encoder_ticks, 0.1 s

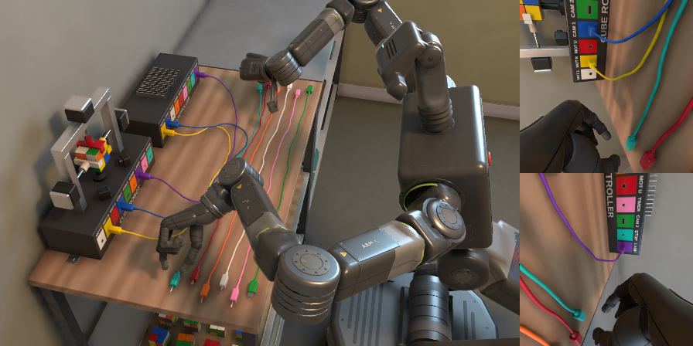R joints 142 44 -124 114 52 -95 50, 579 -338 47, -1 -77 -64, 100 -1 0, 12, tips 15 28 125, 15 66 125, 7 43 74, -10 40 66, -21 39 59. L joints 134 49 -115 113 46 -96 43, 589 351 47, 1 77 -64, -100 2 0, 12, tips 15 -28 124, 15 -66 126, 6 -43 74, -10 -40 66, -21 -39 60. Torso joints 92. Base. Camera 275 922 930, 16 -69 -70, -97 -23 0
3662,2552,637,3348,2643,972,2617,12,15,28,125,15,66,125,7,43,74,-10,40,66,-21,39,59,3576,2609,744,3338,2574,955,2539,12,15,-28,124,15,-66,126,6,-43,74,-10,-40,66,-21,-39,60,92,0,0,2048

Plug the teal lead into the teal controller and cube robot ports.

3664,2569,634,3370,2622,997,2600,10,15,30,125,15,64,125,7,43,74,-10,40,65,-22,39,60,3573,2608,743,3336,2571,956,2540,10,15,-30,124,15,-64,126,6,-43,74,-10,-40,66,-21,-39,59,92,0,0,2048
